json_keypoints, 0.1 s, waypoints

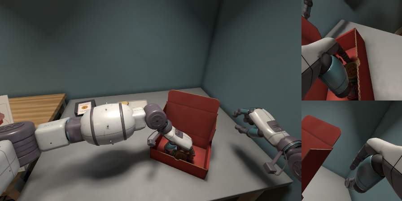R 697 -322 198, 74 19 -65, 62 17 76, 15, tips 22 33 153, 23 83 155, 9 54 93. L 627 -87 26, 5 -2 -100, 5 100 -2, 49, tips 21 -12 153, 22 -107 154, 9 -55 79. Base. Head 5 34. Camera 228 8 600, 83 7 -56, 9 -100 0
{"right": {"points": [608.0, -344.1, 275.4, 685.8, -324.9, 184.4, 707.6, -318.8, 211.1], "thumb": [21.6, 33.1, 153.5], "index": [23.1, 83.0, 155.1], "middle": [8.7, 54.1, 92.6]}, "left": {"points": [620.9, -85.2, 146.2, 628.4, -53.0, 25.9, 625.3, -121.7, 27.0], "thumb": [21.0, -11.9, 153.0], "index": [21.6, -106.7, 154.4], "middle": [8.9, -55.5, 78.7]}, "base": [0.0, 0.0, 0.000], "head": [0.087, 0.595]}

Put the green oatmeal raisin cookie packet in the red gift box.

{"right": {"points": [607.9, -344.7, 275.6, 686.0, -325.2, 185.0, 707.0, -319.5, 210.7], "thumb": [21.5, 33.9, 152.7], "index": [23.3, 83.1, 155.2], "middle": [8.7, 54.1, 93.2]}, "left": {"points": [619.9, -83.8, 164.2, 627.0, -51.0, 43.5, 624.6, -122.8, 45.3], "thumb": [21.1, -10.5, 153.0], "index": [21.4, -108.9, 154.4], "middle": [8.9, -55.0, 79.5]}, "base": [0.1, 0.1, 0.000], "head": [0.082, 0.611]}
